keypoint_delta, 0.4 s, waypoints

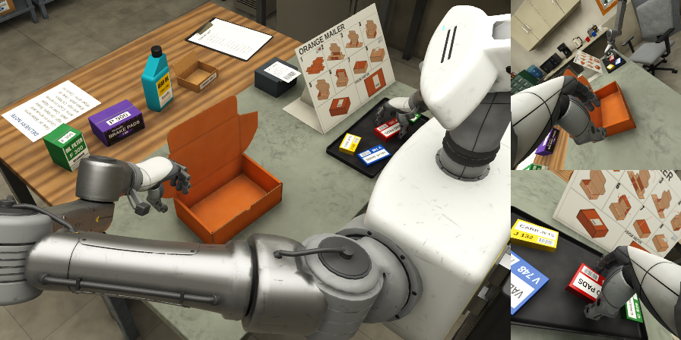R 444 1067 1189, 0 100 0, -57 0 82, 66, tips 12 8 134, 26 90 135, 6 91 135, -11 43 71. L -190 820 686, 10 99 14, -57 17 -80, 44, tips 14 -21 134, 25 -81 135, 6 -81 135, -11 -81 131. Base. Camera 1087, 0 73 69, 100 1 0

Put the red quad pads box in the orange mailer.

R500500500492500512508500489t501507500i500493500m500491500r500500500 L500500500497501496503499503t500500500r500500501 B500500500
